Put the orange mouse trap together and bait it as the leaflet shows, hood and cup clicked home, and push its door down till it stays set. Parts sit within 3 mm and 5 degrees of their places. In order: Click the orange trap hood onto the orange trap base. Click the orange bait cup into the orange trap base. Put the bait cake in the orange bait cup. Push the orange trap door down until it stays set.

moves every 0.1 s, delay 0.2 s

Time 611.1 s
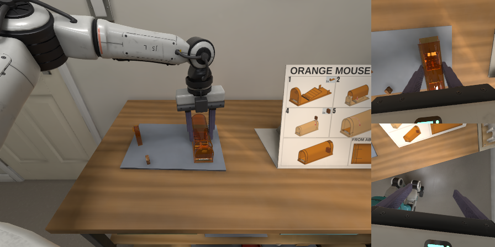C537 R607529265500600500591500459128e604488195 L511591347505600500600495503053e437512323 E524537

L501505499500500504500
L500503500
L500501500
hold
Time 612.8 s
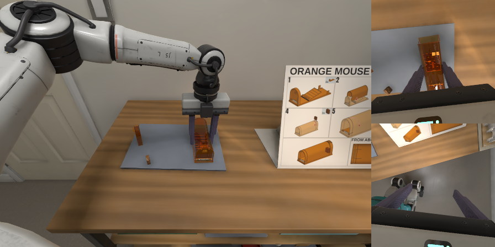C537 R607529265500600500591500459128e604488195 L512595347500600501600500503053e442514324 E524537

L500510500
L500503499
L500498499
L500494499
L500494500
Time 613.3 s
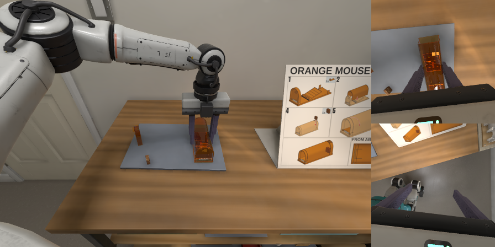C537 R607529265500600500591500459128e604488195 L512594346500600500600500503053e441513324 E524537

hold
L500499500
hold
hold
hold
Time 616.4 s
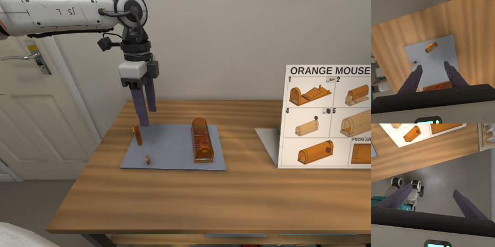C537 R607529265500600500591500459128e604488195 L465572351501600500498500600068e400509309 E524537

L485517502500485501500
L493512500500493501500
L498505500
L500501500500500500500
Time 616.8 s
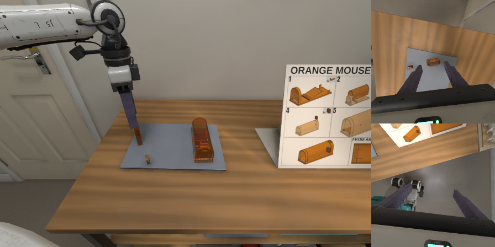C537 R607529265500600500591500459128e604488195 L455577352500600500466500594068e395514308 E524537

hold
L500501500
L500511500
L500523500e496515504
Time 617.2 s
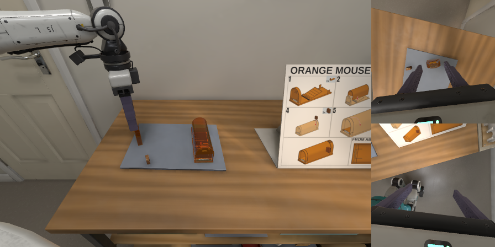C537 R607529265500600500591500459128e604488195 L455577352500600500465500594068e395514308 E524537

L500529500
L500528501
L500522500
L500515499
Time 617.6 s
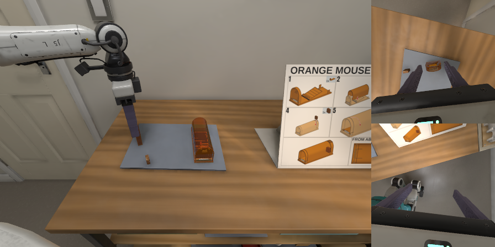C537 R607529265500600500591500459128e604488195 L455587352500600500465500594068e394520309 E524537

L500507500
hold
L500500500
L500500500500500500460
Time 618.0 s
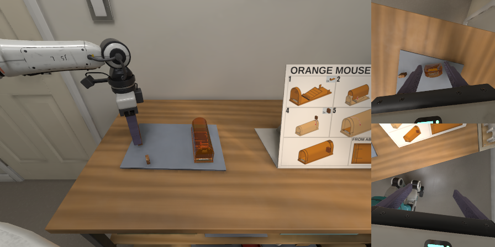C537 R607529265500600500591500459128e604488195 L455593352500600500465500594068e393521310 E524537

L500500500500500500460
L500500500500500500460
hold
L500500500500500500460
L500500500500500500490
L500500500500500500490
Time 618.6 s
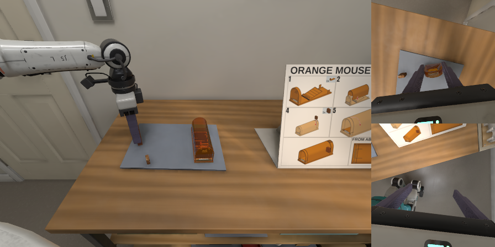C537 R607529265500600500591500459128e604488195 L455593352500600500465500594053e393521310 E524537

L500500500500500500490
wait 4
L500481500
L501461500500501500500
L505450502500504500500
L511451503500510500500
L522464507500522500500
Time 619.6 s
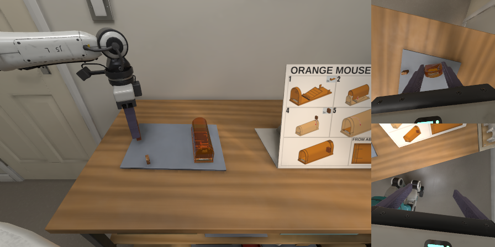C537 R607529265500600500591500459128e604488195 L455582352500600500467500594053e395517309 E524537

L533480511500533501500
L539493513500537501500
L540499513500537500500
L539501513501538499500e534497514
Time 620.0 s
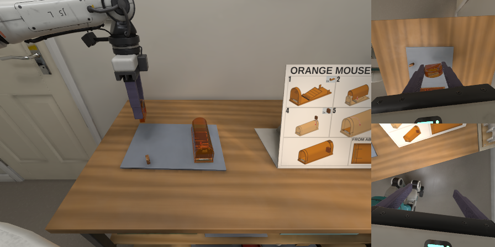C537 R607529265500600500591500459128e604488195 L466568356499600500504500600053e408511315 E524537

L538500513501538499500e534497511
L538500512500538499500
L539501512500538499500
L539501513501538499500
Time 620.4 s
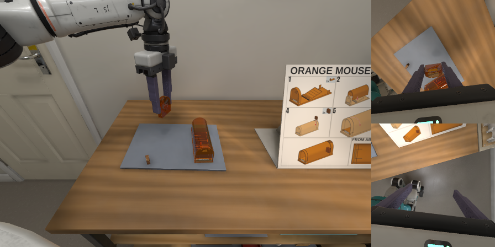C537 R607529265500600500591500459128e604488195 L483568361499600500558501582053e424511321 E524537

L539500513501538500500
L538501512501537500500
L536504512501535500500
L526511509501526499500
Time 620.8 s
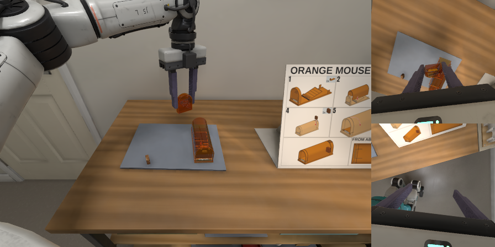C537 R607529265500600500591500459128e604488195 L503568367499600499595501531053e443514324 E524537

L516517506501516499500
L507512503501508500500
hold
hold
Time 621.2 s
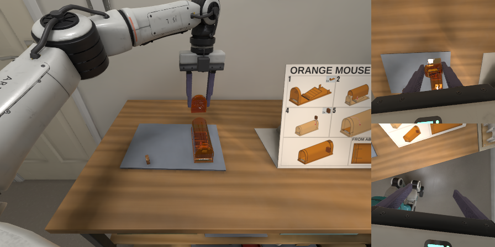C537 R607529265500600500591500459128e604488195 L511574370500600500600500504053e453518324 E524537

hold
hold
hold
L500511500500500497500
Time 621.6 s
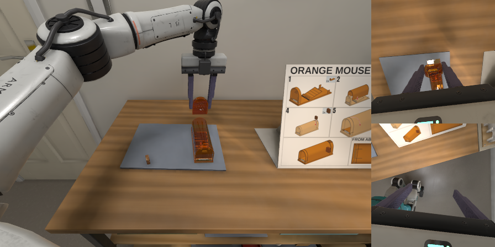C537 R607529265500600500591500459128e604488195 L511574370500600501600500503053e452518324 E524537

L500523500500500495500e480507504
L499528499500500494500
L499525498500500494500
L500519498500500496500
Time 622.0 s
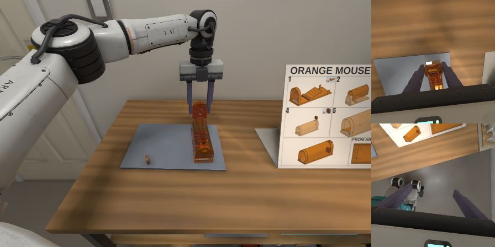C537 R607529265500600500591500459128e604488195 L511583370506600501600493503053e446520326 E524537

L500514499
L499507499
hold
L500502500500500504500
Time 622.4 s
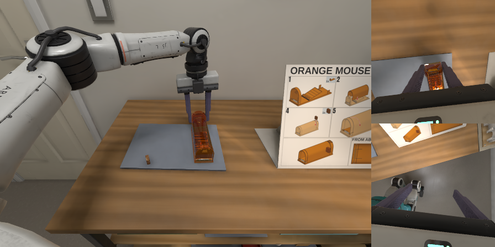C537 R607529265500600500591500459128e604488195 L511588369509600501600491503053e442523327 E524537

L501504500499500507500
L502505499500500507500
L501504499500500504500
L500503499
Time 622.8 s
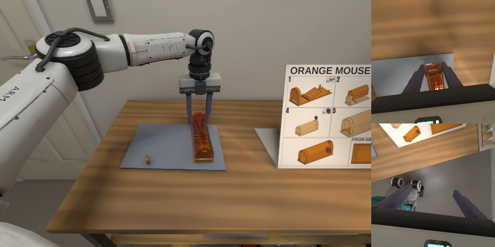C537 R607529265500600500591500459128e604488195 L511590369501600500600499503053e448523327 E524537

hold
hold
hold
L500503500
L500507500
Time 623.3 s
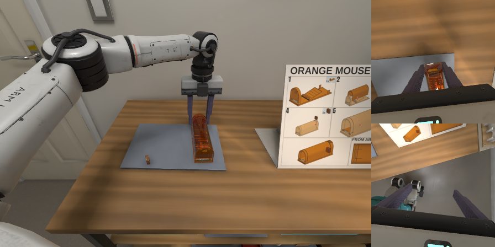C537 R607529265500600500591500459128e604488195 L511590369500600500600500503053e448524327 E524537

L500508500
L500507500
L500509500
L500511500
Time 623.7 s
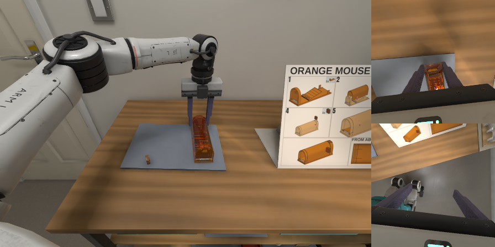C537 R607529265500600500591500459128e604488195 L511592369500600500600500503053e448525327 E524537

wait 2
L500507500
L500503500
L500498500
L500494500
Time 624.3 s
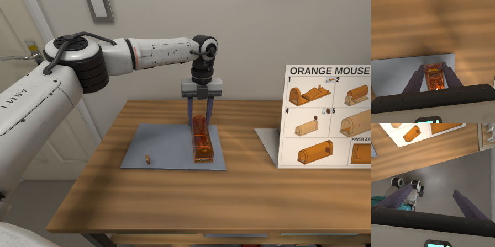C537 R607529265500600500591500459128e604488195 L511592369500600500600500503053e448525327 E524537

L500493500
hold
hold
hold
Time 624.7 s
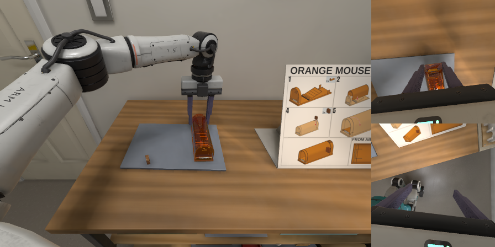C537 R607529265500600500591500459128e604488195 L511590369500600500600500503053e448524327 E524537

L500503500
L500506500500500501515
L500505500
hold
hold
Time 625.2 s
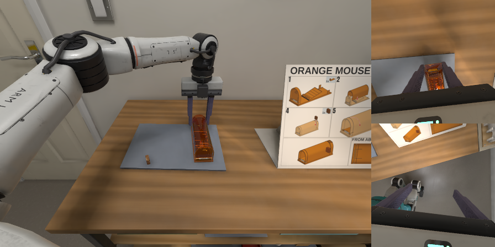C537 R607529265500600500591500459128e604488195 L511592369499600500600501503053e449525327 E524537

hold
hold
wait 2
L500482500500500500466
L499463499500498500500
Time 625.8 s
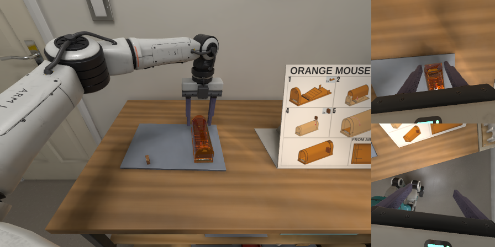C537 R607529265500600500591500459128e604488195 L511592369499600500600501503068e449525327 E524537

L494454493500491500500
L487458487500483500500
L479473481500474500500e471479493
L474488475500467500500e463483493
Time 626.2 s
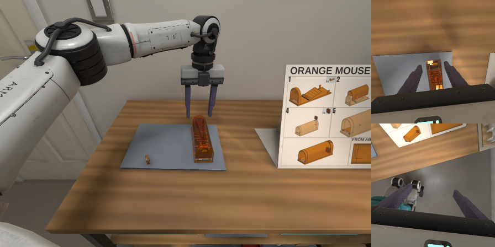C537 R607529265500600500591500459128e604488195 L509577367500600501599500513068e446517325 E524537

L472497473499464500500
L471500473499463500500
L472501473499463500500
L472501472499463500500
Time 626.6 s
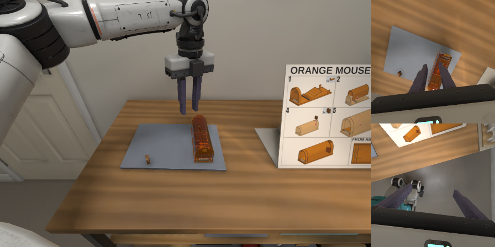C537 R607529265500600500591500459128e604488195 L496571355500600501577499564034e429511322 E524537

L472500472499463500500e466494487
L472500473499463500500e467494485
L472500473499463500500e468497485
L472501473499463500500e469500485
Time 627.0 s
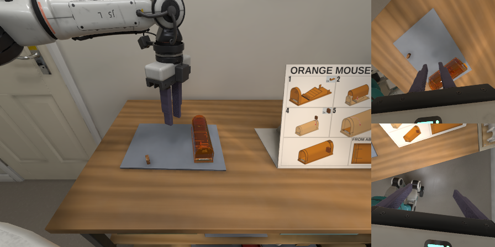C537 R607529265500600500591500459128e604488195 L484571343500600501531499595034e414509316 E524537

L472502473499464500500e470502484
L474505475499466500500e473505485
L481512482499475500500
L489517489499485501500
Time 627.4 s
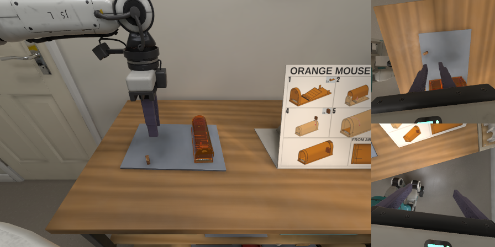C537 R607529265500600500591500459128e604488195 L473572333501600501484499599034e400510309 E524537

L496512495
L499504499
L500500500499500500500
hold
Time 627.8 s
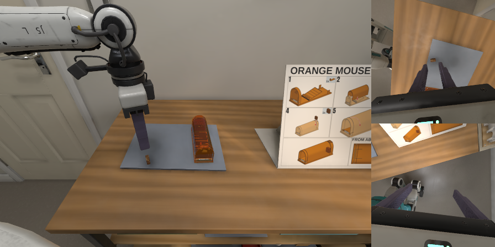C537 R607529265500600500591500459128e604488195 L469577329500600500465500594034e397512308 E524537

L500502501500500500500
L500514501
L499526500
L499532499
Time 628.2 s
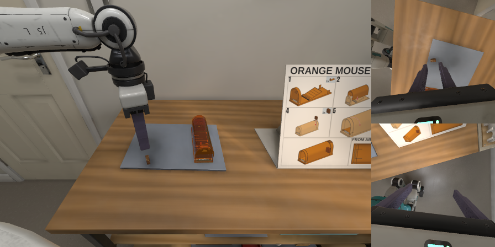C537 R607529265500600500591500459128e604488195 L469578329500600500465500593034e397513309 E524537

L500531499e499508503
L500524499
L500516500
L500508500
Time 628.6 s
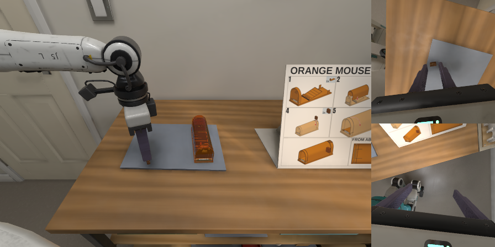C537 R607529265500600500591500459128e604488195 L469591328500600500465500593034e397516310 E524537

L500503500
hold
L500500500500500500486
hold
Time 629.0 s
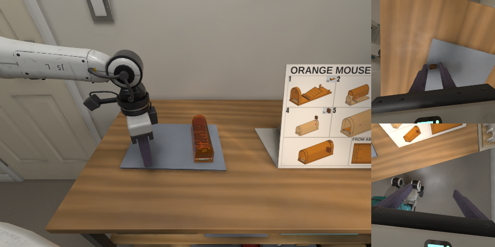C537 R607529265500600500591500459128e604488195 L469595329500600500465500594034e397517311 E524537

hold
hold
hold
hold
hold
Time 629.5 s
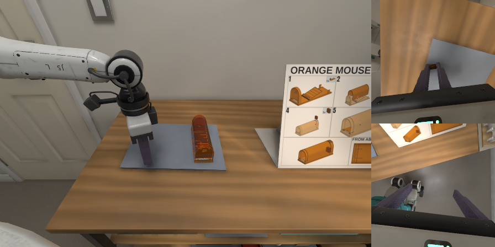C537 R607529265500600500591500459128e604488195 L469594329500600500465500594021e397517311 E524537

hold
L500483500
L501466501
L502456502500498500500
L506455506500495500500e508480496
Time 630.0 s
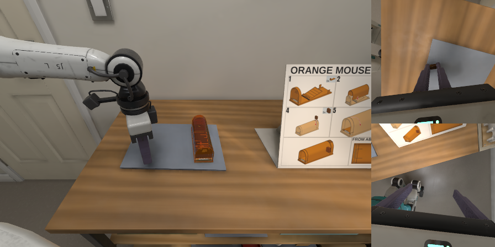C537 R607529265500600500591500459128e604488195 L469589329500600500465500593021e396515310 E524537

L516462515500486500500
L527474524500477501500
L533488531500472501500
L536497534500470500500
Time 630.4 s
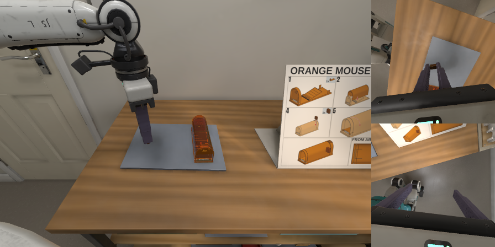C537 R607529265500600500591500459128e604488195 L474572333500600500451500587021e405507311 E524537

L536500534500469500500e545490512
L537501534501469500500e546492510
L538501535501469500500e547498509
L537502535501469500500e549503508
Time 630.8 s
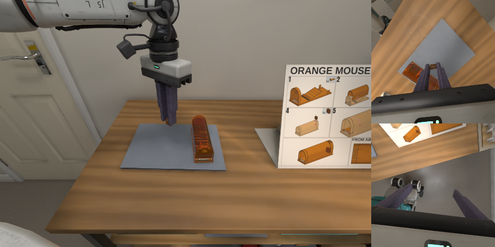C537 R607529265500600500591500459128e604488195 L492570349499600499414500551021e425502316 E524537

L535503534501469500500e549507507
L533505532502472500500e547511505
L524511524501480499500e534512504
L513515514501488499500e518510503
